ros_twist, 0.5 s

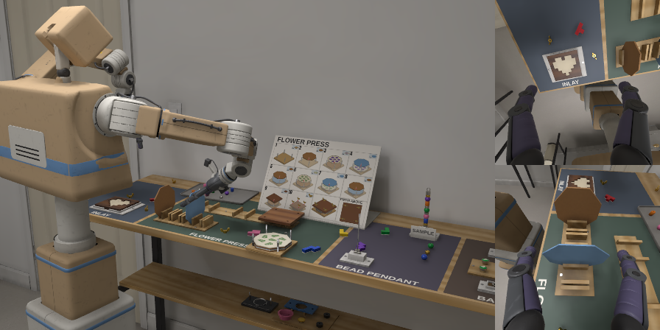R 401 -149 101, -13 78 -62, 99 17 0, 126, tips 0 -75 146, 0 74 147. L 370 177 261, 0 0 -100, 0 -100 0, 126, tips 0 75 146, 0 -74 147. Base. Camera -870 -1413 692, 75 61 -26, 63 -78 -1

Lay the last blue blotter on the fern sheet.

right_twist: {linear: {x: -0.001, y: -0.001, z: -0.046}, angular: {x: 0.00, y: 0.00, z: 0.00}}
right_gripper: {position: 0.126}
right_thumb: {thumb_x: 0.000, thumb_y: 0.000, thumb_z: 0.000}
right_index: {index_x: 0.000, index_y: 0.000, index_z: 0.000}
left_twist: {linear: {x: 0.000, y: 0.000, z: 0.000}, angular: {x: 0.00, y: 0.00, z: 0.00}}
left_gripper: {position: 0.126}
left_thumb: {thumb_x: 0.000, thumb_y: 0.000, thumb_z: 0.000}
left_index: {index_x: 0.000, index_y: 0.000, index_z: 0.000}
cmd_vel: {linear: {x: 0.000, y: 0.000}, angular: {z: 0.000}}
